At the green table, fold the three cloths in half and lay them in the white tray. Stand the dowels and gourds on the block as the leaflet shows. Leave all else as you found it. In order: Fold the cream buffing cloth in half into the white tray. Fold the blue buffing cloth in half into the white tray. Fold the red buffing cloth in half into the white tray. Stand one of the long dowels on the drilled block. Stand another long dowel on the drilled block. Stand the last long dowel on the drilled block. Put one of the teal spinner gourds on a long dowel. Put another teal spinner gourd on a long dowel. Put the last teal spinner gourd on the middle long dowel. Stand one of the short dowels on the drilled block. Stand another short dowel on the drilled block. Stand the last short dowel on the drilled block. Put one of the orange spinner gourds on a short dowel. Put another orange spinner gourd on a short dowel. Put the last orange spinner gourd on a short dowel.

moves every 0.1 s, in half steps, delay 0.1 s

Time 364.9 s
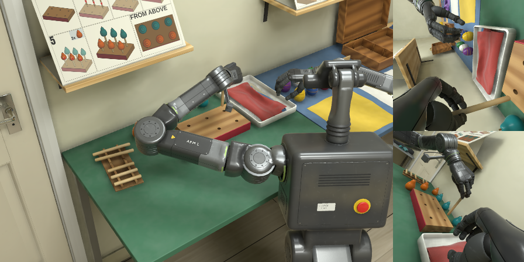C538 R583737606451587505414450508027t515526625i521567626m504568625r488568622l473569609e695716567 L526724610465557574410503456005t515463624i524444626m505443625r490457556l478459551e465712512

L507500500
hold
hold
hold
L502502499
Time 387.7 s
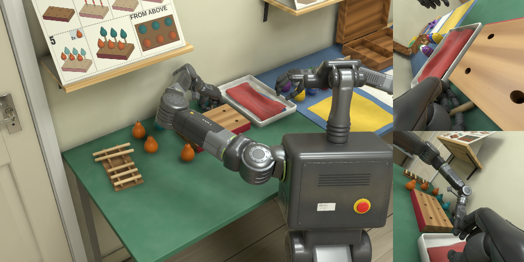C538 R583737606450587505414450508027t515526625i521567626m504568625r488568622l473569609e695716567 L516770626503599512403505478001t518466606i518443608m507457567r490460559l479460554e480711543

L502476499
L503476498
L502484496m500499499r499499499
hold
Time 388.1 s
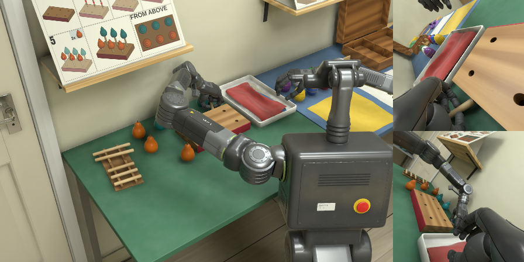C538 R583737606451587505414450508027t515526625i521567626m504568625r488568622l473569609e695716567 L516767627502599512403505478001t518466606i518443608m507456565r491459558l479459553e480710543

hold
L502496499
hold
L503492498
L502486499
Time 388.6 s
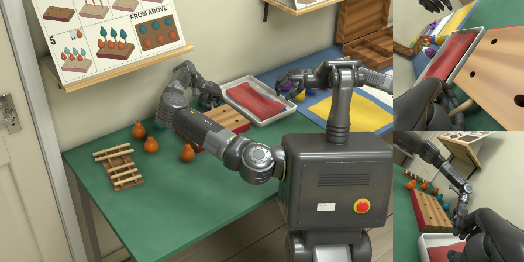C538 R583737606451587505414450508027t515526625i521567626m504568625r488568622l473569609e695716567 L516766626502599512403505478002t518466606i518443608m507455564r490458558l479459553e480710543

L502480499
L502478499
L502476496
L502478496
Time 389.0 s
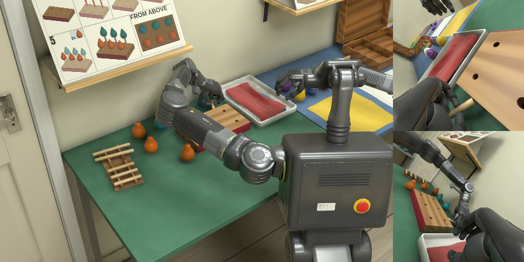C538 R583737606451587505414450508027t515526625i521567626m504568625r488568622l473569609e695716567 L516764627502599512403505478002t518466606i518443608m507455564r490458558l479459553e480709543

L501478497
L502478499
L502476499
L503478498
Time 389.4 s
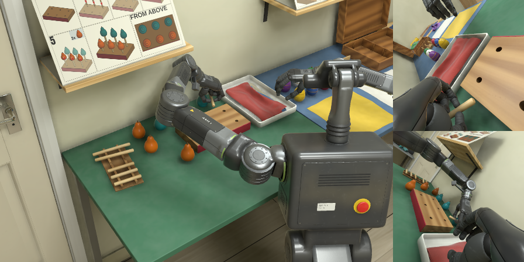C538 R583737606451587505414450508027t515526625i521567626m504568625r488568622l473569609e695716567 L516759626502599512403505478002t518466606i518443608m507455564r490458558l479459553e480707542

L501478497
L501478497
L502482499
hold
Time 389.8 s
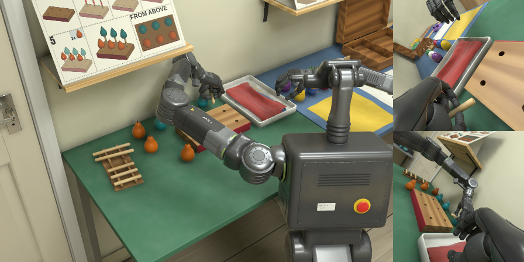C538 R583737606451587505414450508027t515526625i521567626m504568625r488568622l473569609e695716567 L516756626502599512403505478002t518466606i518443608m507455564r490458558l479459553e481706542

hold
hold
L502488496
L503480494
L503476494
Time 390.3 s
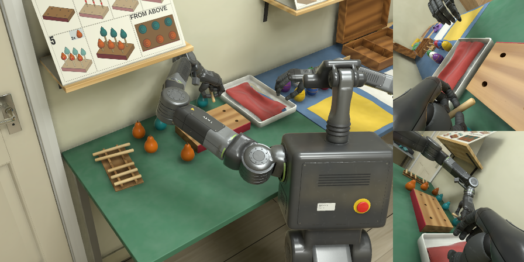C538 R583737606451587504414450508027t515526625i521567626m504568625r488568622l473569609e695716567 L516754627502599512403505478002t518466606i518443608m507455564r490458558l479459553e481705542

L503478494
L504478495
L506478494
L506478494
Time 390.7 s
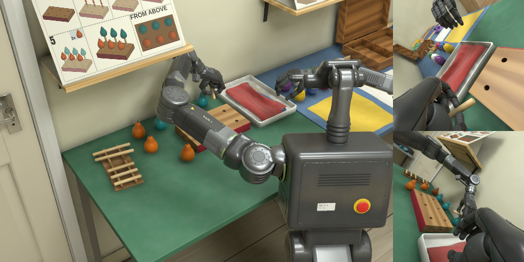C538 R583737606451587505414450508027t515526625i521567626m504568625r488568622l473569609e695716567 L516750626502599512403505478002t518466606i518443608m507455564r490458558l479459553e481703541

L504478495
L504478495
L506476494
L505478493
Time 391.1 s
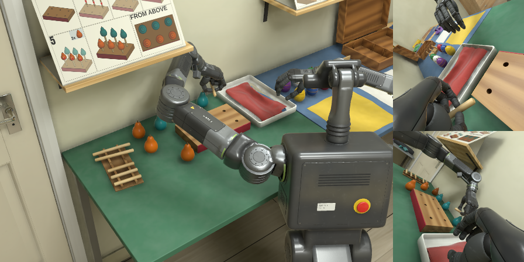C538 R583737606451587505414450508027t515526625i521567626m504568625r488568622l473569609e695716567 L517746625502599512403505478002t518466606i518443608m507455564r490458558l479459553e481702541

L503478494
L504478495
L504478495
L504486495
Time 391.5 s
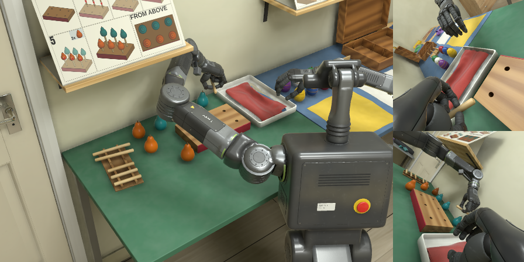C538 R583737606451587505414450508027t515526625i521567626m504568625r488568622l473569609e695716567 L517742624502599512403505478002t518466606i518443608m507455564r490458558l479459553e481700540

L502492496
hold
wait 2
L505496497498496497500
L507492496495490491500t499498499i501505497r500499500
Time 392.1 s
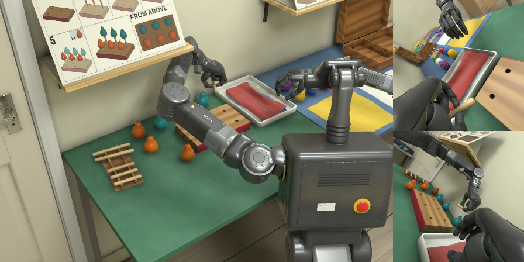C538 R583737606451587505414450508027t515526625i521567626m504568625r488568622l473569609e695716567 L518740624502599512403505478002t518466606i518443608m507455564r490458558l479459553e481699540

L510490494494486485500
L511490491493484483500
L511490491492482482500
L512488493491482480500
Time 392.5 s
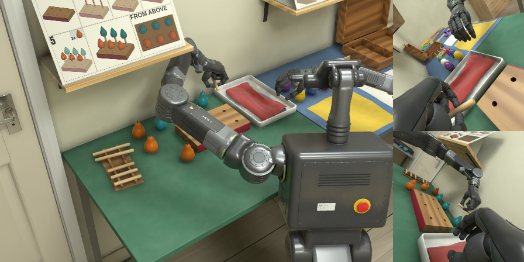C538 R583737606451587505414450508027t515526625i521567626m504568625r488568622l473569609e695716567 L520739623510599508406512469002t517466606i519443608m507455564r490458558l479459553e480700539

L512488493491482480500
L511490491491482480500
L511490491491482480500
L511490491491482480500
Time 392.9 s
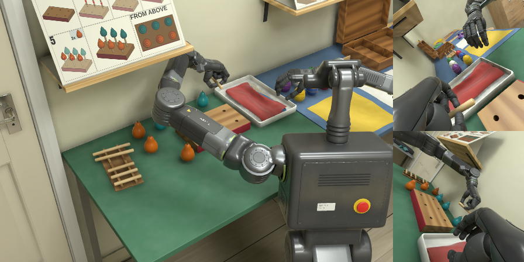C538 R583737606450587505414450508027t515526625i521567626m504568625r488568622l473569609e695716567 L522737622524597504413523456002t517466606i519443608m507455564r490458558l479459553e477702536

L509490492492482482500
L509492492492482482500
L508492493491482480500
L507492492491480480500
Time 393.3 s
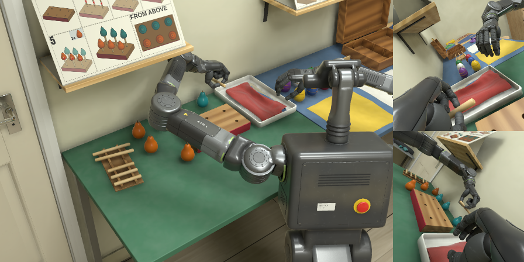C538 R583737606451587505414450508027t515526625i521567626m504568625r488568622l473569609e695716567 L524736620536593502424531443002t517466606i519443608m507455564r490458558l479459553e474704532

L507492492491482480500
L507492492492482482500
L505492493491482480500
L505492493491482480500
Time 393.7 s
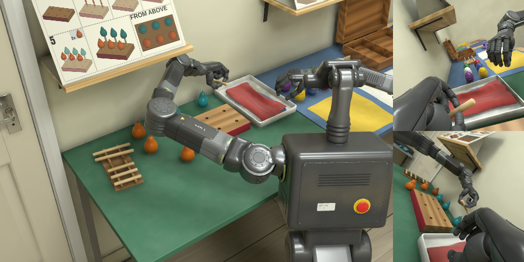C538 R583737606451587505414450508027t515526625i521567626m504568625r488568622l473569609e695716567 L526735619549587501437536432002t517466606i519443608m507455564r490458558l479459553e472706528

L504494491491482480500
L504494491492482482500
L504492491492480482500
L505492493491482480500
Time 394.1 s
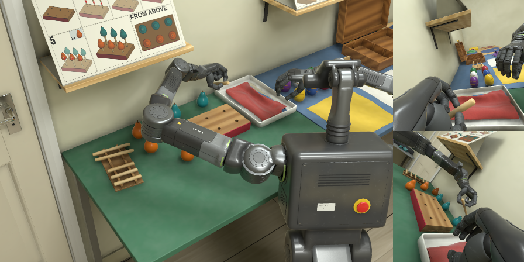C538 R583737606451587505414450508027t515526625i521567626m504568625r488568622l473569609e695716567 L527734618561579503452540422002t517466606i519443608m507455564r490458558l479459553e469708523

L502494492491482480500
L503494494492482482500
L505494493492482482500
L504492491491482480500
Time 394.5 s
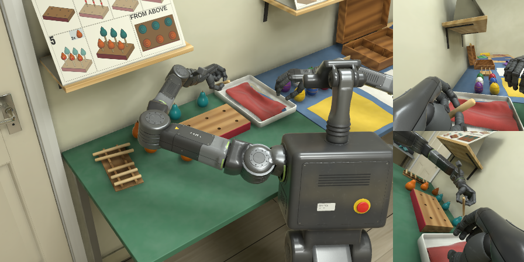C538 R583737606451587505414450508027t515526625i521567626m504568625r488568622l473569609e695716567 L527732617571571507468540414002t517466606i519443608m507455564r490458558l479459553e467711518

L504494491491482480500
L504494491492482482500
L505496493492482482500
L503494494492482482500
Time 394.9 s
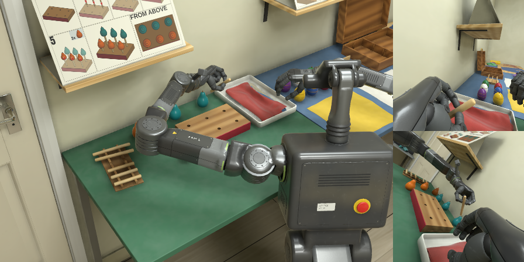C538 R583737606451587505414450508027t515526625i521567626m504568625r488568622l473569609e695716567 L528731616579561512486537408002t517466606i519443608m507455564r490458558l479459553e465713513

L503496494491482480500
L502496492491482480500
L504496491491482480500
L505496493492482482500
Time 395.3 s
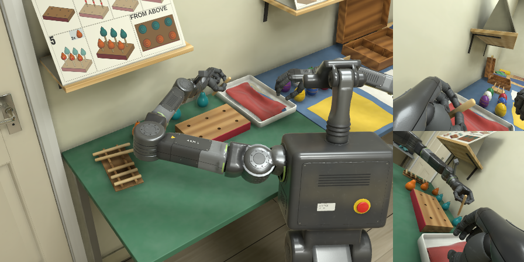C538 R583737606451587505414450508027t515526625i521567626m504568625r488568622l473569609e695716567 L529731615585550519503532405002t517466606i519443608m507455564r490458558l479459553e464715509

L503496494492482482500
L503498494492482482500
L503498494491482480500
L503498494489482481500
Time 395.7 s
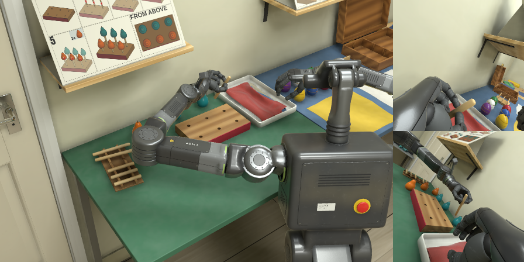C538 R583737606451587505414450508027t515526625i521567626m504568625r488568622l473569609e695716567 L529730614588540528519524405002t517466606i519443608m507455564r490458558l479459553e463716505

L504498495490482483500
L504498495492482482500
L503500494491482480500
L502502492491482480500e507460500
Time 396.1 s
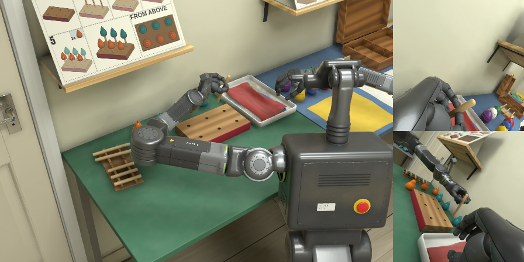C538 R583737606450587505414450508027t515526625i521567626m504568625r488568622l473569609e695716567 L530730614588530537534514407002t517466606i519443608m507455564r490458558l479459553e463713503

L500504493491482480500
L502504492492482482500
L501506495490482483500e515446510
L501504495490482483500
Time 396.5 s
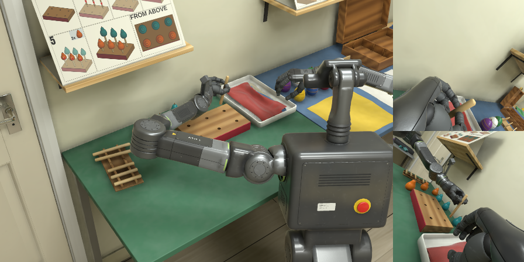C538 R583737606450587505414450508027t515526625i521567626m504568625r488568622l473569609e695716567 L529731614586520546547502412002t517466606i519443608m507455564r490458558l479459553e464705503

L501504495491484484500
L501500495496490489500
L501500497499494494500
L501500497499498498500
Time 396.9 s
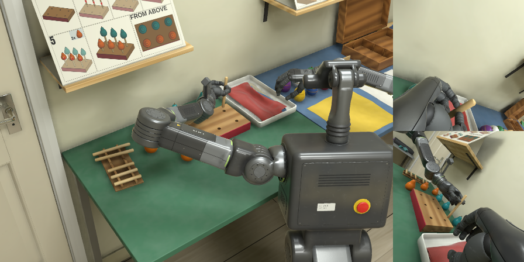C538 R583737606450587505414450508027t515526625i521567626m504568625r488568622l473569609e695716567 L529732613583513555556492418002t517466606i519443608m507455564r490458558l479459553e467697504

hold
hold
hold
L501498497499500498500
L501502497
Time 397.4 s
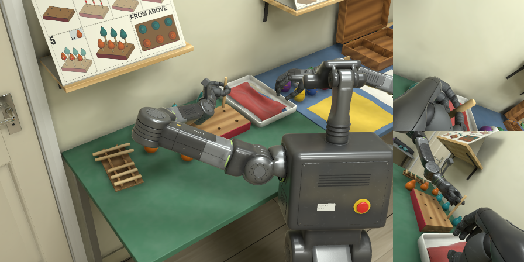C538 R583737606451587505414450508027t515526625i521567626m504568625r488568622l473569609e695716567 L529732613582513555557491418002t517466606i519443608m507455564r490458558l479459553e467697505

L501504497498500497500
L501504497498500497500
L501502497498500497500
L502502496500500496500
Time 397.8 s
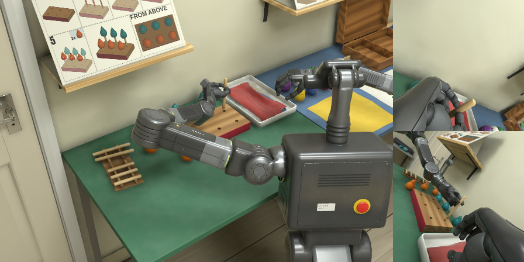C538 R583737606451587505414450508027t515526625i521567626m504568625r488568622l473569609e695716567 L529733613583512555556488418002t517466606i519443608m507455564r490458558l479459553e466698505

hold
hold
hold
L502500499
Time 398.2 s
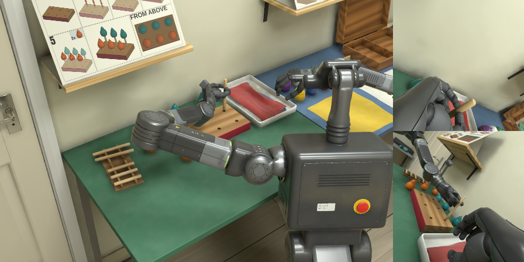C538 R583737606451587505414450508027t515526625i521567626m504568625r488568622l473569609e695716567 L529734613583510555556487418002t517466606i519443608m507455564r490458558l479459553e466700505

L502502499
L499502498
L501500497
L501502497
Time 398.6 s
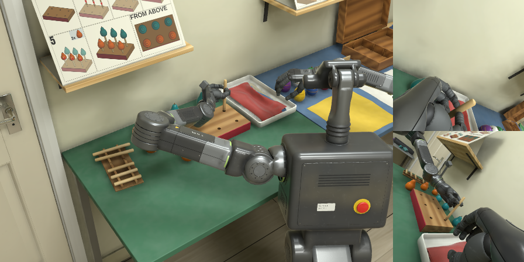C538 R583737606451587505414450508027t515526625i521567626m504568625r488568622l473569609e695716567 L529735613583510555556487418002t517466606i519443608m507455564r490458558l479459553e466701505

L501502497
L501500497
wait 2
L502498496
L502500496
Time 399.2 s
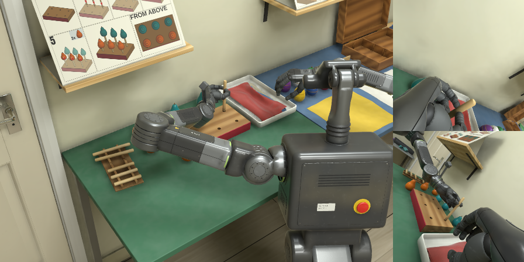C538 R583737606451587505414450508027t515526625i521567626m504568625r488568622l473569609e695716567 L529736613583510555556487418002t517466606i519443608m507455564r490458558l479459553e466701505

L502502496
L502502499
L502500499
L501500497
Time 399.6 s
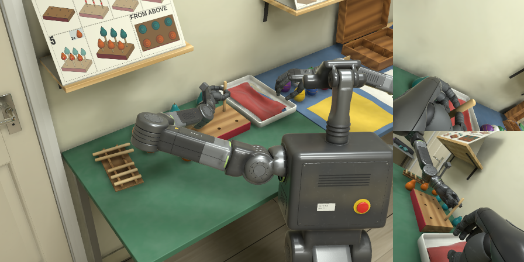C538 R583737606451587505414450508027t515526625i521567626m504568625r488568622l473569609e695716567 L529737613583510555556487418002t517466606i519443608m507455564r490458558l479459553e465702505

L502500496
hold
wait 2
L501500497
L501502497
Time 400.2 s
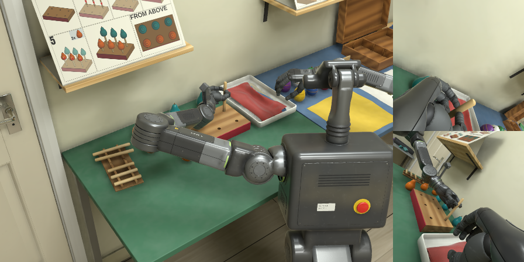C538 R583737606451587505414450508027t515526625i521567626m504568625r488568622l473569609e695716567 L529737613583510555556487418002t517466606i519443608m507455564r490458558l479459553e465702505

L501504497
L501504497
L501504497
L501504497
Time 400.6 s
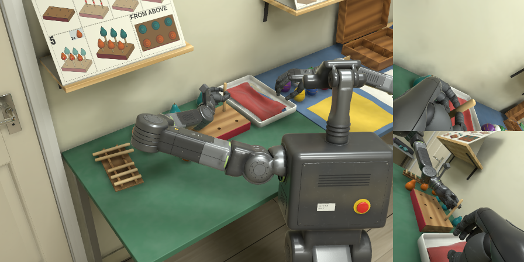C538 R583737606451587505414450508027t515526625i521567626m504568625r488568622l473569609e695716567 L529738613583510555556487418002t517466606i519443608m507455564r490458558l479459553e465703505

L502506499
L502504499
hold
L501498497
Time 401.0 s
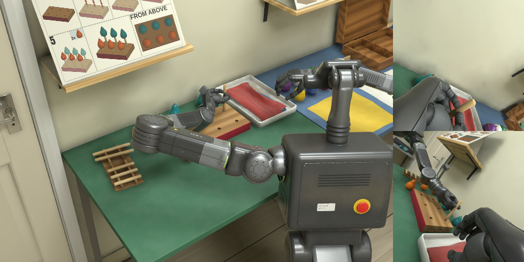C538 R583737606451587505414450508027t515526625i521567626m504568625r488568622l473569609e695716567 L529740613583510555556487418002t517466606i519443608m507455564r490458558l479459553e465704506

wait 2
L501500497
L501502497
L501502497
L502502496
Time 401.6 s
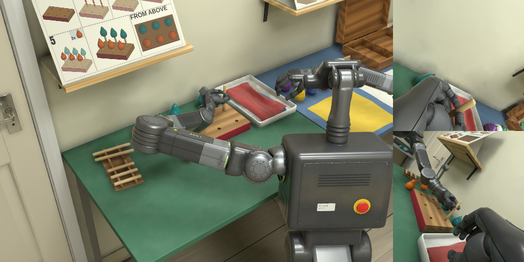C538 R583737606451587505414450508027t515526625i521567626m504568625r488568622l473569609e695716567 L529741613583510555556487418002t517466606i519443608m507455564r490458558l479459553e465705506

L503502498
L503502498
hold
L501498497
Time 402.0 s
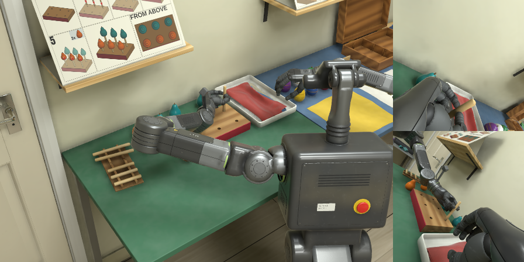C538 R583737606451587505414450508027t515526625i521567626m504568625r488568622l473569609e695716567 L529742613583510555556487418002t517466606i519443608m507455564r490458558l479459553e465705506

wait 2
L501498497
L501500497
L502502499
L502502499
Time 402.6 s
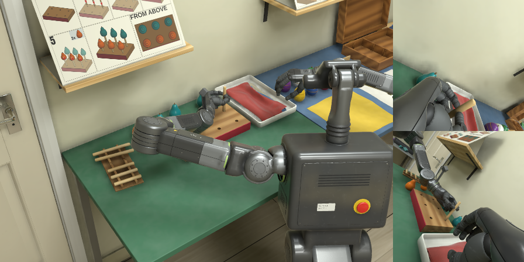C538 R583737606451587505414450508027t515526625i521567626m504568625r488568622l473569609e695716567 L529742613583510555556487418002t517466606i519443608m507455564r490458558l479459553e465706506

L501504497
L501504497
hold
hold
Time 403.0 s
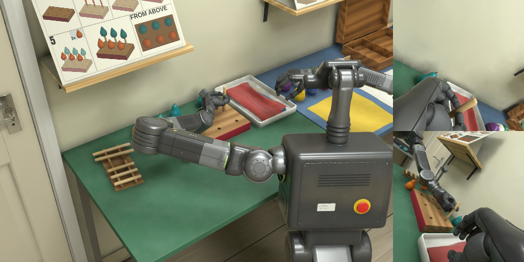C538 R583737606451587505414450508027t515526625i521567626m504568625r488568622l473569609e695716567 L529743613583510555556487418002t517466606i519444608m507455564r490458558l479459553e465706507

L502498496
hold
Lt500499500
Lt501494498i502509495m500501501
Lt501487494i503514491
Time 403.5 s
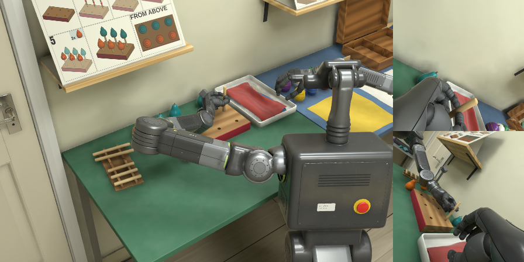C538 R583737606451587505414450508027t515526625i521567626m504568625r488568622l473569609e695716567 L529743613583510555556487418002t517466606i519444608m507455564r490458558l479459553e465706507

Lt502483490i504517487
Lm500499499r500499499l500500499
Lt502482491i504518487m500499498
Lr500499498l500499499
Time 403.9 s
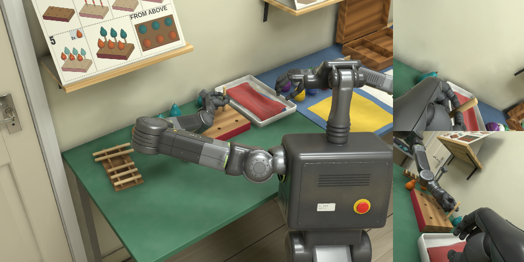C538 R583737606451587505414450508027t515526625i521567626m504568625r488568622l473569609e695716567 L529743613583510555556487418000t517465605i519444608m507455565r490457557l478459552e465706507

hold
hold
L502500499
L502502499
L501504497
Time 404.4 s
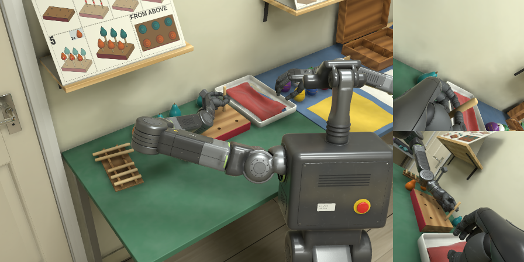C538 R583737606451587505414450508027t515526625i521567626m504568625r488568622l473569609e695716567 L529743613583510555556487418000t517464606i519444608m507455563r490457556l478458551e465706507

L501506497
L501508497
L501510497497500499500
hold
